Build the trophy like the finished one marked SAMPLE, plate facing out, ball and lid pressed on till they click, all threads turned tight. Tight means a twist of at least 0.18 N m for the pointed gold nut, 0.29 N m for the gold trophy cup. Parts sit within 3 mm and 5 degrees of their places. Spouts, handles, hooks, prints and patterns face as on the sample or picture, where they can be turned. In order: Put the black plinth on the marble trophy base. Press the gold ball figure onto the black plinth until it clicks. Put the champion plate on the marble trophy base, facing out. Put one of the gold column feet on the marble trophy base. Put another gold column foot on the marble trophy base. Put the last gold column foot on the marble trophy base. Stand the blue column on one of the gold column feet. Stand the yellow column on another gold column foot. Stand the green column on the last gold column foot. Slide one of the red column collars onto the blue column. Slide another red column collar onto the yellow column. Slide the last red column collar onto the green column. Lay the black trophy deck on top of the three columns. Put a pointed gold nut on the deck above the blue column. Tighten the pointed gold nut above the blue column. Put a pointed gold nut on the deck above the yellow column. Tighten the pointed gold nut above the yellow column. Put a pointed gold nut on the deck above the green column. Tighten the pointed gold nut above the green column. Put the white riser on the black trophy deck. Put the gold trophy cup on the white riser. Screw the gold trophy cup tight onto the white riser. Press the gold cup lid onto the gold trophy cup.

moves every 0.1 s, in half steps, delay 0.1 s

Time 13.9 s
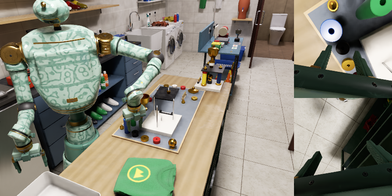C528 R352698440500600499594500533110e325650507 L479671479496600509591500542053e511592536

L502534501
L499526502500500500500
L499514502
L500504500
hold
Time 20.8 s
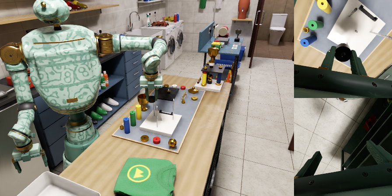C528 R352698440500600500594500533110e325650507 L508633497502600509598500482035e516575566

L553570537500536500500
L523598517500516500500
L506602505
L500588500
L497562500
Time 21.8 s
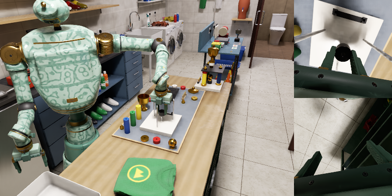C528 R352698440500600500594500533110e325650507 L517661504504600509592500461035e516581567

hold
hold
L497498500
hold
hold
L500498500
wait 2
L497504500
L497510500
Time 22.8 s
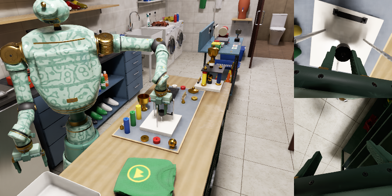C528 R352698440500600499594500533110e325650507 L517661504503600509592500461035e516580567

L500512500
L500508500
L498508499
L498508499
L500506500
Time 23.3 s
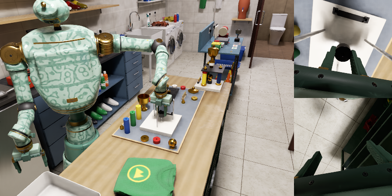C528 R352698440500600499594500533110e325650507 L517664504503600509592500461035e516582566

hold
hold
hold
L499510502
L499524502
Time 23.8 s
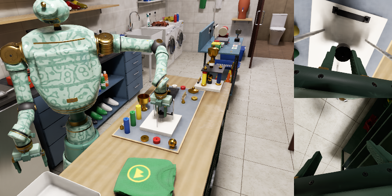C528 R352698440500600499594500533110e325650507 L517666504503600509592500461035e516582566

L500528500
L500524500
L500518500e501500490
L499512502
L500506500
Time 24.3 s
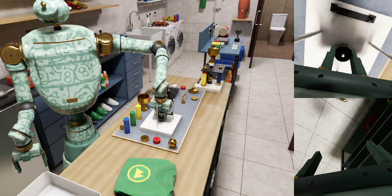C528 R352698440500600499594500533110e325650507 L517671504503600509592500461035e516583563

hold
hold
hold
L500500500
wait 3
L500500500500500500513
hold
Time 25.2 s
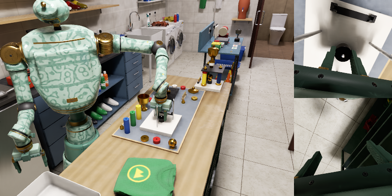C528 R352698440500600499594500533110e325650507 L517672504503600509592500461048e516583563

hold
hold
L499492502
L499476502
L500450500
L500420500
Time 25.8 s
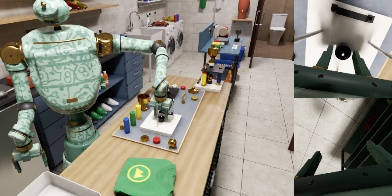C528 R352698440500600500594500533110e325650507 L517667504504600509592500461048e516582565

L498398499
L499386502
L500384494500500500508
L504388477
L510412451499500502500
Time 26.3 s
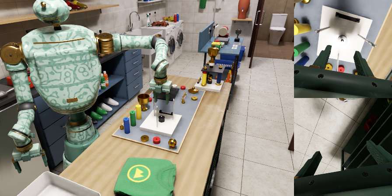C528 R352698440500600499594500533110e325650507 L517641503504600508592499461056e516576570

L517462418497500503500
L521508395496500502500
L523532386496500502500e496518394
L522542388493500502500
L522544388492500501500
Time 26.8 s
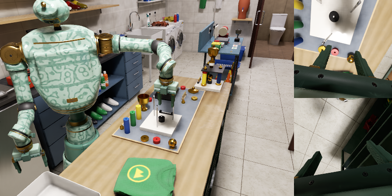C528 R352698440500600499594500533110e325650507 L523638476501600505592501461056e516579546

L521550392
L519562401494500500500
L516576419494502500500
L510582451
L504576477
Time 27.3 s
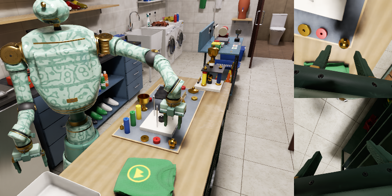C528 R352698440500600500594500533110e325650507 L527653454499600501592501460056e508587524

L502556491497500497500
L501534498
L500516500
hold
hold
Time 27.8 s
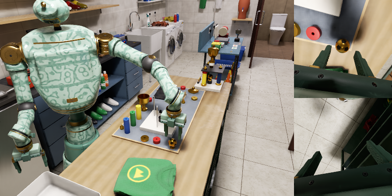C528 R352698440500600499594500533110e325650507 L528664452500600500592500460056e503593519

L499514502
L499530502
L499540502
L499540502
L499534502
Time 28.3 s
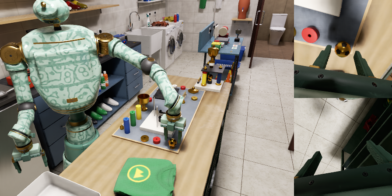C528 R352698440500600500594500533110e325650507 L527671452500600500592500460056e501597517

L499526502
L500514500
hold
hold
L499498502500500500471
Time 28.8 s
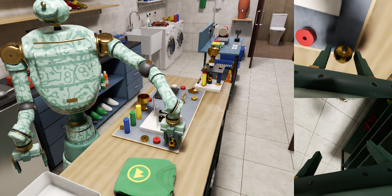C528 R352698440500600500594500533110e325650507 L527675452500600500592500460056e499598516

hold
hold
hold
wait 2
L502480501
L499456504500502500500
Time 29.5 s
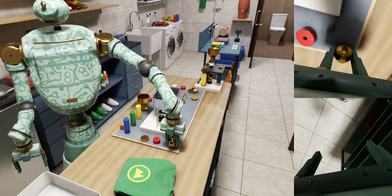C528 R352698440500600500594500533110e325650507 L527674453500600500592500460038e500598517

L495438525500520500500e542464549
L490432546500540500500
L486446566500554503500
L485466574500562503500
L485476576502566501500
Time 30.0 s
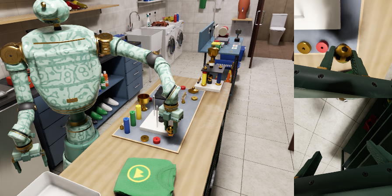C528 R352698440500600500594500533110e325650507 L525660465500600499572499430038e511590535

L483476575502566501500
L483476575502566501500
L484478578502566501500
L485478576502564501500
L483476575502566501500
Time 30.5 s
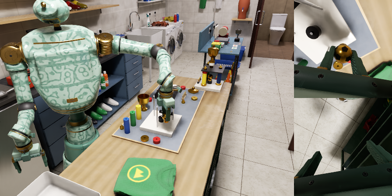C528 R352698440500600500594500533110e325650507 L521654483501600500526499403038e515586552

L483478575502566501500
L485484574502564501500
L487506565502556501500
L489528551502544501500
L494538529500526500500
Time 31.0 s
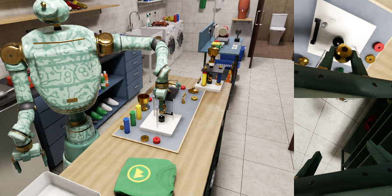C528 R352698440500600499594500533110e325650507 L517653502500600500468500405038e515578572

L498534512
L500520503500502500500
hold
hold
hold
L500504500
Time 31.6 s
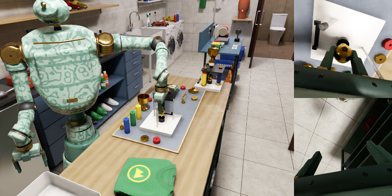C528 R352698440500600499594500533110e325650507 L517658504500600500464500407038e515579572

L500508500
L499510502
L499508502
L499508502
L500510500
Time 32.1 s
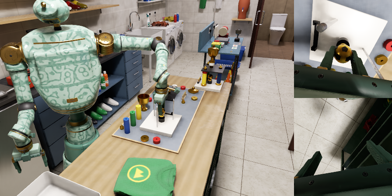C528 R352698440500600499594500533110e325650507 L517661504500600500464500407038e515580572

L500510500
L499510502
L499510502
L499512502
hold
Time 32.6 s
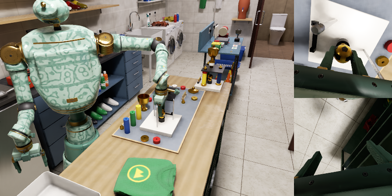C528 R352698440500600499594500533110e325650507 L517663504500600500464500407038e515580571

hold
L500508500
L500504500
L500500500
L500496500
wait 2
L500498500
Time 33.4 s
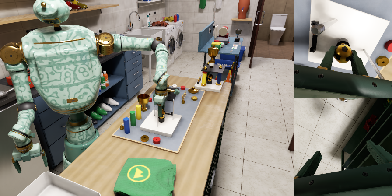C528 R352698440500600499594500533110e325650507 L517663504500600500464500407038e515580571

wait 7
L500500500500500500513
hold
hold
hold
L499494502
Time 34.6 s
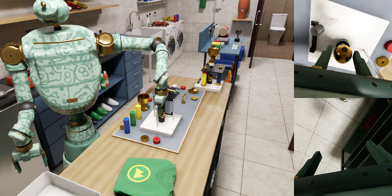C528 R352698440500600500594500533110e325650507 L517663504500600500464500407051e515580571

L499474502
L500448503500498500468
L505420512500492500500
L517410533502482501500
L535438567502466501500
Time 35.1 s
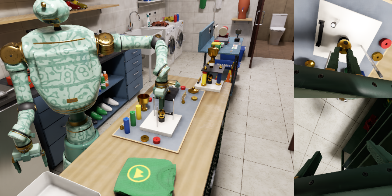C528 R352698440500600500594500533110e325650507 L518648507500600500470500405019e514575577

L553478595500450500500
L561508610500442500500
L561522610500440500500
L560526611500440500500e472470552
L560526611500440500500
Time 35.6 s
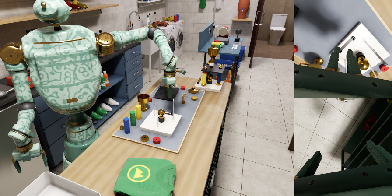C528 R352698440500600500594500533110e325650507 L533649534500600499520500402019e507563594

L559526610500440500500
L560526609503442500500
L561526610501442498500
L561526610501442498500
L559526610500440500500
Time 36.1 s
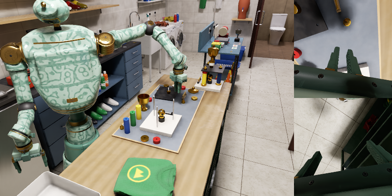C528 R352698440500600500594500533110e325650507 L548655560500600500564500423019e503560600

L558526607500442500500
L553524595501448498500
L543522576501458498500
L526526546501474498500
L512526520501490498500
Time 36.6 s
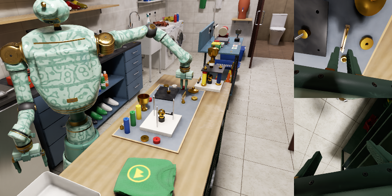C528 R352698440500600499594500533110e325650507 L562663585500600500592500462019e505565598

L502516507
L499504502500500500500
hold
L500500500
hold
hold
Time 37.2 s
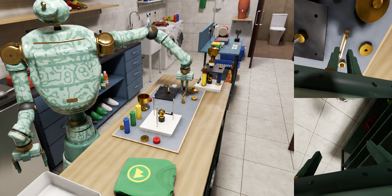C528 R352698440500600499594500533110e325650507 L562665586500600500593500463019e506566597

L500514497500502500500
L500528497500504500500
L501538496500504500500
L501540498
L498534499
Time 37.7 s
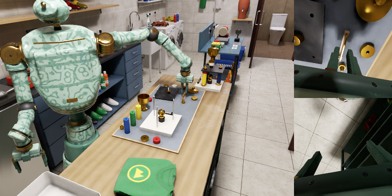C528 R352698440500600499594500533110e325650507 L562672585500600500592500461019e508570594

L498526499
L500514500
hold
hold
L499498502500502500481
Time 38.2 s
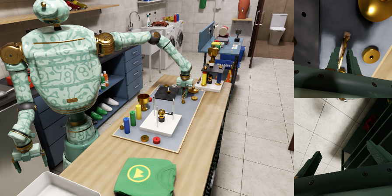C528 R352698440500600499594500533110e325650507 L562677585500600500592500461019e509572591

hold
hold
hold
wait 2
L498478499
L495454496500496500500
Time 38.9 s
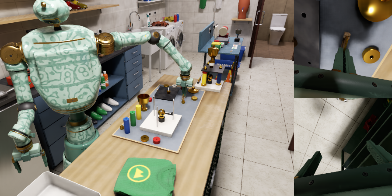C528 R352698440500600499594500533110e325650507 L562676585500600500592500460003e509572592

L487430481500484500500
L474420460500470503500e475452536
L461442435502454504500e482462521
L451474416500440506500e497472497
L446496407500434506500e507482482
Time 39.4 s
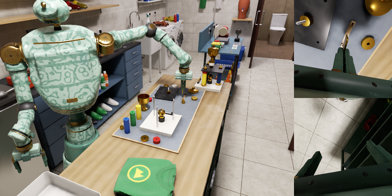C528 R352698440500600499594500533110e325650507 L556660575499600501599501485003e504561598

L443502407498434506500
L443502407498434506500
L444500408498434506500
L446500409498434506500
L444500408496432505500
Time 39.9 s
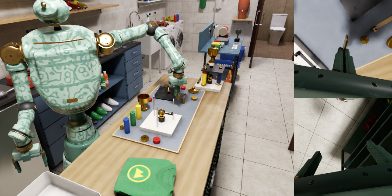C528 R352698440500600499594500533110e325650507 L543660553495600498592506539003e507559594

L444500408496432505500
L446500409496434505500
L452504417495440503500
L460506429495448503500
L474516454496466502500
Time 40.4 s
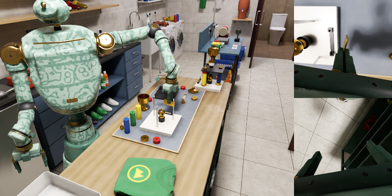C528 R352698440500600499594500533110e325650507 L529661529494599492555510583003e510563588

L487524478499484502500
L495518493
L500506500500498500500
hold
L499498502
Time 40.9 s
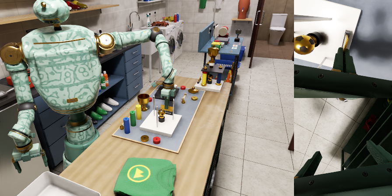C528 R352698440500600499594500533110e325650507 L526665523494599489540512591003e512567585

hold
L497504500
L494510500
L496510502498500499500
L500508500
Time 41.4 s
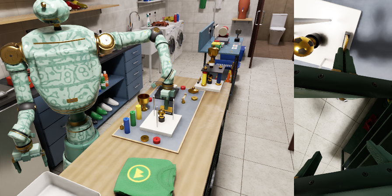C528 R352698440500600500594500533110e325650507 L525666523494599489540512591003e512568584

L503504503
L503504503501500498500
L503506503504500498500
L504506501507500495500
L502508501510500495500
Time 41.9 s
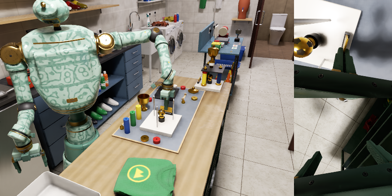C528 R352698440500600499594500533110e325650507 L525666523495599490540511591003e512568584

L500510500511500493500
hold
L500510500501500496500
hold
hold
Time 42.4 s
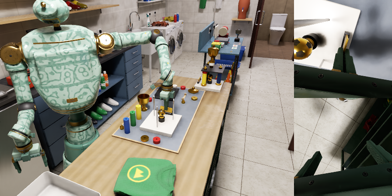C528 R352698440500600499594500533110e325650507 L525667523498600496540504592003e513570583

L500500500
L500492500
L500490500494500500500
L502492501490500502500
L502498501489500501500
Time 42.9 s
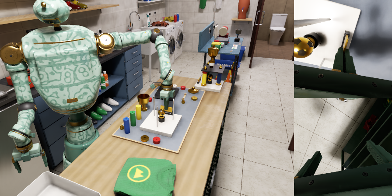C528 R352698440500600500594500533110e325650507 L525666523498600494540507591003e512569583

L502500501490500499500
L500502500494500500500
L497504500
L498506499
L500504500
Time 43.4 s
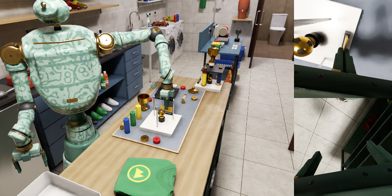C528 R352698440500600499594500533110e325650507 L525666523498599488540512591003e512567585

L503502503
hold
L502504501504500498500
L500504500507500495500
L498504499510500495500
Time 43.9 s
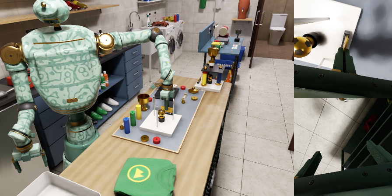C528 R352698440500600499594500533110e325650507 L526667523499600491540509591003e512568584

L498502499510500495500
hold
hold
hold
L500504500501500498500
L498510499504500495500
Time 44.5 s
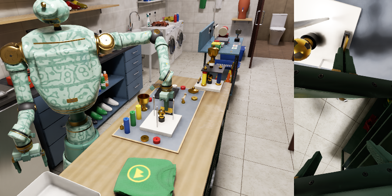C528 R352698440500600499594500533110e325650507 L525668523501600495540504591003e513570583

L498512499504500495500
L498510499504500498500
L500506500
L500502500501500498500
hold
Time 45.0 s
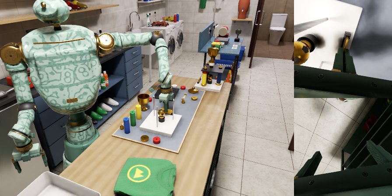C528 R352698440500600499594500533110e325650507 L525670522503600498540500592003e513572581

hold
L500500500500500500500
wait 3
L500500500500500500513
hold
hold
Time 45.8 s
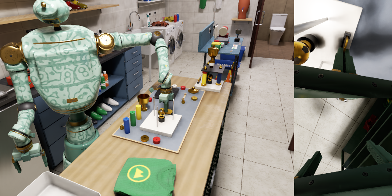C528 R352698440500600499594500533110e325650507 L525670522503600499540500592016e513572581

hold
L499498502
L499484502
L500466500498500499500
L500434500
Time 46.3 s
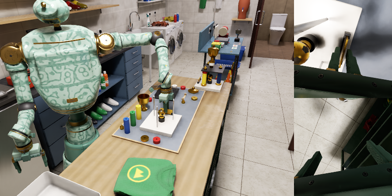C528 R352698440500600500594500533110e325650507 L525668522504600498540500592016e513570582

L497406500
L495390496502500501500
L492384488502502504540
L476402464505502510540
L458426435509502518538
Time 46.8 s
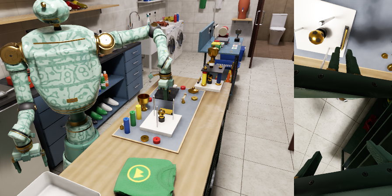C528 R352698440500600499594500533110e325650507 L525645521503600498541500591021e510561587

L446460412512504523500
L438488400512506526500
L433502396512504526500e516616380
L431504396512504526500e501590372
L432502395512506523500
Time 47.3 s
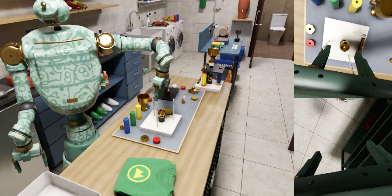C528 R353698440500600499594500533110e325650507 L509635497482598509544500590059e515587561

L432506398513506524500
L438520406512504523500
L445542417509504521500
L463574442507502514500
L482602472502502507500e463564463
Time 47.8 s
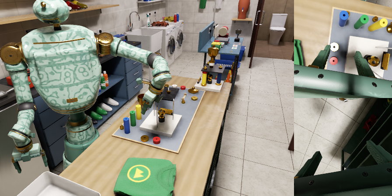C528 R352698440500600499594500533110e325650507 L493641472463590521548500587059e508598531

L495608493e468566491
L499598502e472556499
L500570503e479538500
L500546503
L502524501
